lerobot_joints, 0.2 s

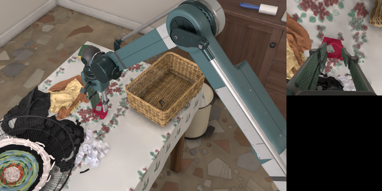R joints 12 49 135 0 90 81, 944 -200 40, 0 0 -100, -100 5 0, 50. Torso joints 152. Camera 200 601 1251, 36 -58 -73, -86 -51 -3
{"j1.pos": 12.3, "j2.pos": 49.0, "j3.pos": 134.8, "j4.pos": -0.2, "j5.pos": 89.9, "j6.pos": 80.7, "grip.pos": 30, "t1.pos": 152.4}

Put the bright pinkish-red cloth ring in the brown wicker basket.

{"j1.pos": 12.3, "j2.pos": 49.2, "j3.pos": 135.0, "j4.pos": -0.2, "j5.pos": 90.0, "j6.pos": 80.7, "grip.pos": 30, "t1.pos": 152.3}
